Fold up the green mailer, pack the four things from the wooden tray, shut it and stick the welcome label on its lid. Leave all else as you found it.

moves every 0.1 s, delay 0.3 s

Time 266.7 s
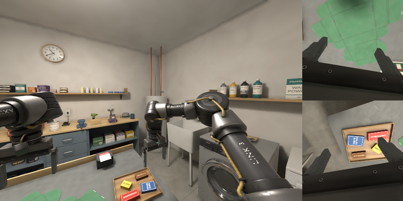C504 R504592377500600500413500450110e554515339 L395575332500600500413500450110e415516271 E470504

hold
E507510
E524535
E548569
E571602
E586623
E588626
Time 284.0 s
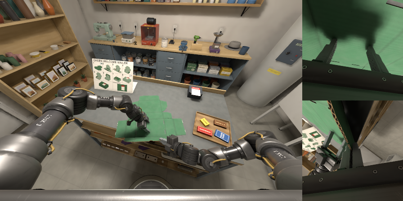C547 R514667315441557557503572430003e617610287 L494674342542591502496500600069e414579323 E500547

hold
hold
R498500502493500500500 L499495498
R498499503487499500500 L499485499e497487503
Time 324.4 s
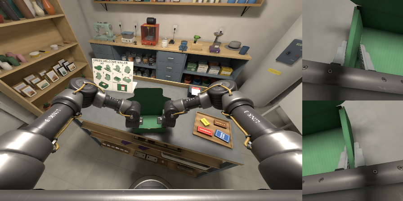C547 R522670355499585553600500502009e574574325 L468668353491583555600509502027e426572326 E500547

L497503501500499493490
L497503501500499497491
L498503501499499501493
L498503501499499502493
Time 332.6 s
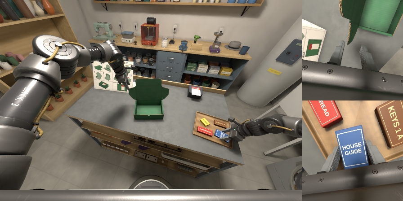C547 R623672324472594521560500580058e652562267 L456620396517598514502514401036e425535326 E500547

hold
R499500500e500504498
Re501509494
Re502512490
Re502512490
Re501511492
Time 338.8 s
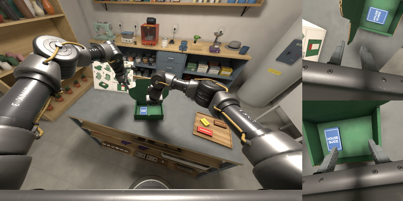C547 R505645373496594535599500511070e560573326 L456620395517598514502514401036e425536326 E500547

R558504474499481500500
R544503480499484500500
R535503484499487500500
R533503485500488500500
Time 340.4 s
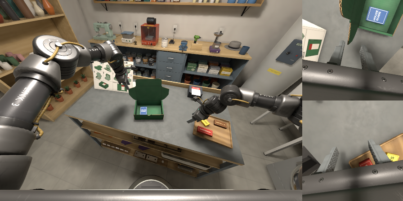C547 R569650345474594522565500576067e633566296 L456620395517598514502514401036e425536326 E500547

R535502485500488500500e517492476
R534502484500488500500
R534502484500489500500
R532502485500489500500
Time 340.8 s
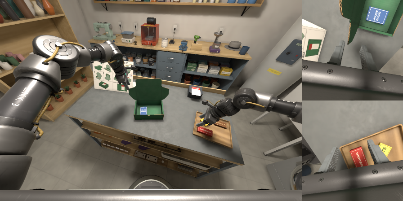C547 R582650339471594518552500585067e642565286 L456620395517598514502514401036e425536326 E500547

R522502490
hold
hold
hold
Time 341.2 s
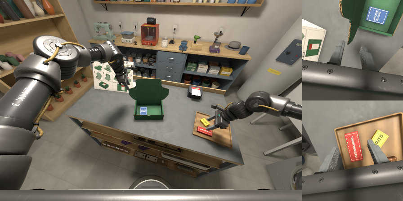C547 R594651334468594514539500592067e647563277 L456620396517598514502514401036e425536326 E500547

hold
hold
R500517499499500499497
R499534499499501499500
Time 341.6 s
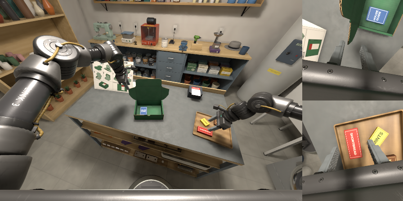C547 R596652333468594514539500592067e648562275 L456620395517598514502514401036e425536326 E500547

R498545499499502499500
R498542500
R499535500
R500526499
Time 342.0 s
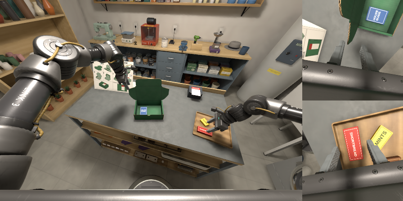C547 R595659333469594513539500592064e647565277 L456620396517598514502514401036e425536327 E500547

R500514499
hold
R500501500
R500500500500500500478
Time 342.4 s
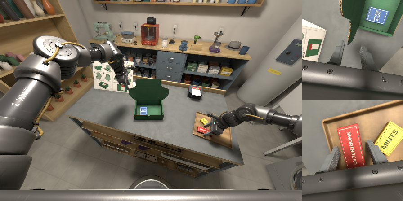C547 R595672333469594513540500592064e644572280 L456620395517598514502514401036e425536326 E500547

hold
hold
hold
hold
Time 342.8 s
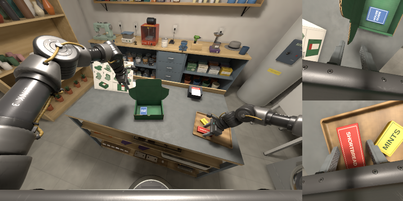C547 R595673333469594513540500592060e644573280 L456620395517598514502514401036e425536326 E500547

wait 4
Re501504497
Re501508495
R500500500e501512493
Re500513493
R500490500
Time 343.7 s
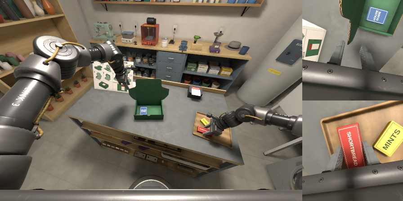C547 R595672333469594513540500592044e644573280 L456620395517598514502514401036e425536326 E500547

R500471500
R495457502500502500500
R487454506500504500500
R471465512500509500500
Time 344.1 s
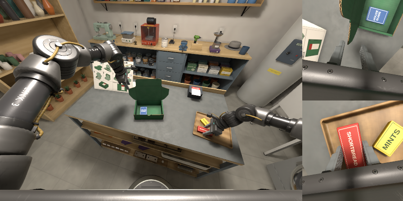C547 R595672333469594513540500592044e644577277 L456620395517598514502514401036e425536326 E500547

R453476521500515500500
R438486527500520500500
R431491531500523500500
R428492532500524500500
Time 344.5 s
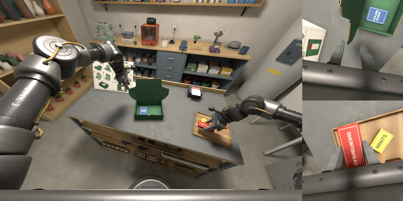C547 R591656335470594515545500589044e646571278 L456620396517598514502514401036e425536327 E500547

R429492532500524500500
R429492531500524500500
R429493531501524500500
R428493531501524500500
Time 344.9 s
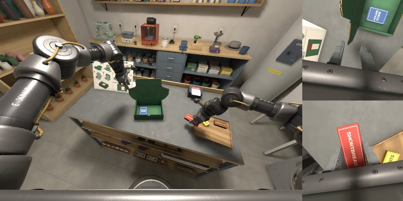C547 R567652346475594523568500573044e632575295 L456620395517598514502514401036e425536326 E500547

R429492531501524500500
R429492531500524500500
R429492530500524500500
R429493530500524500500
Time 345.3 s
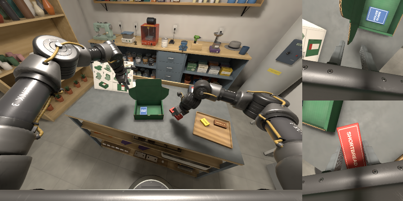C547 R540650358484594529587500549044e607578314 L456620395517598514502514401036e425536326 E500547

R429494529501523500500
R430500527501519500500
R433509522501512500500
R444521516501506500500
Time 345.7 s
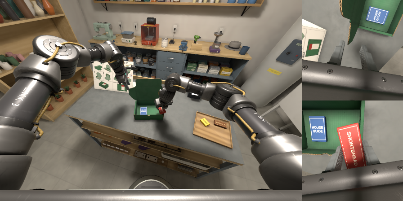C547 R513647369493594533598500520044e574575325 L456620395517598514502514401036e425536326 E500547

R461533510
R479542505
R493544503
R499540502
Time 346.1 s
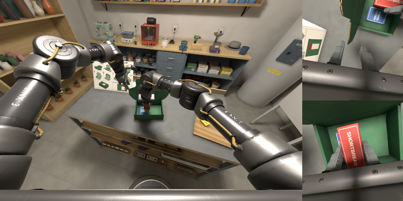C547 R488650378500594534600500502044e539573323 L456620395517598514502514401036e425536326 E500547

R502531502
R502521501500500500513
hold
R500503500
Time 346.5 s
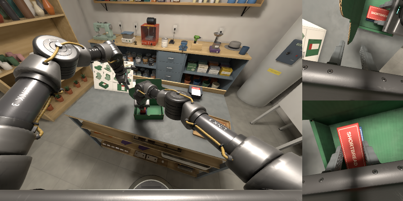C547 R482665379500594534600500501044e525580315 L456620395517598514502514401036e425536326 E500547

hold
hold
hold
hold
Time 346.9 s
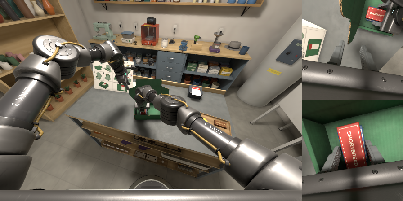C547 R483670379500594534600500501057e521582312 L456620396517598514502514401036e425536326 E500547

R499480500
R499460499
R503447499
R511451496
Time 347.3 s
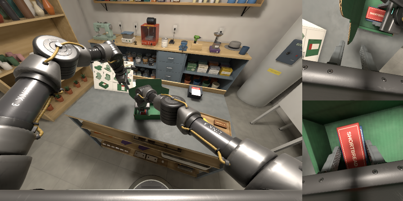C547 R483670379500594534600500501057e520582312 L456620395517598514502514401036e425536326 E500547

R529459494500499500500e553487521
R548467492500498500500e570493520
R564480490500494500500e584489518
R571490488500490500500e587479513
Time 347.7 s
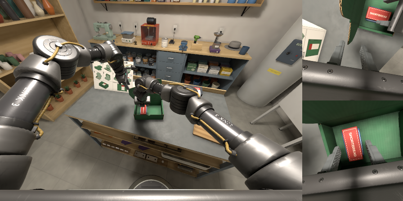C547 R484652378500594534600500501057e531574320 L456620395517598514502514401036e425536326 E500547

R574500485499485500500e590482505
R574503483498483500503
R574504483498481500500
R571504484499482500500
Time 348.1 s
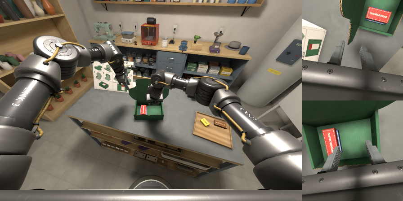C547 R507645375497593535599499510057e559570326 L456620395517598514502514401036e425536326 E500547

R560503487500485500500
R547502490500488500500
R537502492500490500500
R535502492499491500500
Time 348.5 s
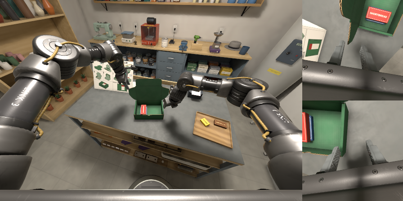C547 R534646369489594533594500533060e592567323 L456620395517598514502514401036e425535326 E500547

R535502492499491500500
R537501492500491500500
R537502492500491500500
R538502491500490500503
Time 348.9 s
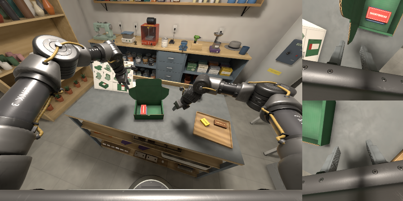C547 R549647366485594531589500545060e609567315 L456620395517598514502514401036e425535326 E500547

R549502490500487500500
R562503487500484500500e542492464
R571503485500483500500
R571503484500483500500
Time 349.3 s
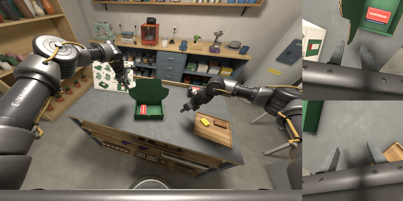C547 R563648363481594528583500556063e621567308 L456620395517598514502514401036e425535326 E500547

R560502487500485500500
R546502490500488500500
R536501493500490500500
R537502492500490500503
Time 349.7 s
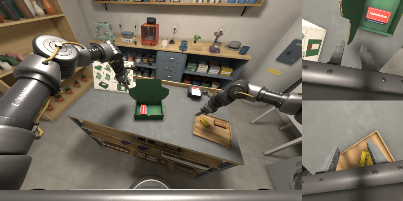C547 R588649357475594524569500573063e636564294 L456620396517598514502514401036e425536326 E500547

R549502490500487499500
R563503486500484499500
R571503485500483500500
R569504484499483500500
